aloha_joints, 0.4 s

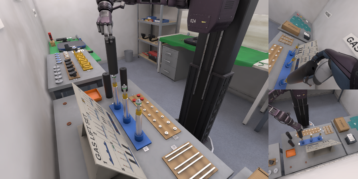R joints 95 47 -93 89 107 -57 -24, 551 -131 417, 0 -1 -100, 48 87 -1, 43, tips 14 8 105, 20 63 106, 5 64 105, -9 36 47, -18 35 43. Torso joints 825. Base. Camera 784 490 561, -42 -73 -54, -86 51 -2
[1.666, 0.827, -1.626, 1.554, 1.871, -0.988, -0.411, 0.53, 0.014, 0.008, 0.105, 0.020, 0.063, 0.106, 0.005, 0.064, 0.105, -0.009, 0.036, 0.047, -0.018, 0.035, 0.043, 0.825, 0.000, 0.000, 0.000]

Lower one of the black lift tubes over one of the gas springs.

[1.596, 0.828, -1.656, 1.559, 1.835, -0.907, -0.431, 0.35, 0.014, 0.032, 0.101, 0.018, 0.049, 0.102, 0.005, 0.053, 0.102, -0.009, 0.036, 0.046, -0.018, 0.035, 0.043, 0.828, 0.000, 0.000, 0.000]
